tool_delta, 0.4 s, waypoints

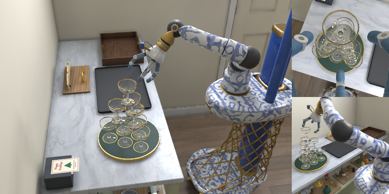R -17 773 1183, -59 76 -27, -4 32 95, 97, tips 0 -57 147, 49 28 147, -48 28 147. Camera 1135, 1 60 80, 100 -1 0

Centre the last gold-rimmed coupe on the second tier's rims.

R458524428500499500501t500499500i500500500m500500500
